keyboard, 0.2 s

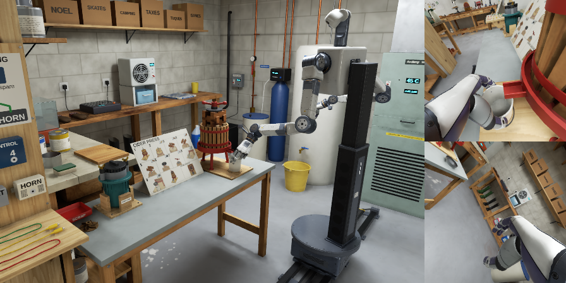R 755 549 2383, -19 91 37, -95 -27 17, 60, tips 15 9 125, 24 84 126, 6 84 125, -10 40 66, -21 40 59. L 146 693 1841, -39 90 19, 43 -1 90, 71, tips 15 -5 125, 24 -92 125, 6 -91 125, -10 -43 56, -22 -41 51. Base. Camera 781, 0 30 95, 100 0 0

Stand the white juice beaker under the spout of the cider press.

R> x1 L> a1 f5 x15
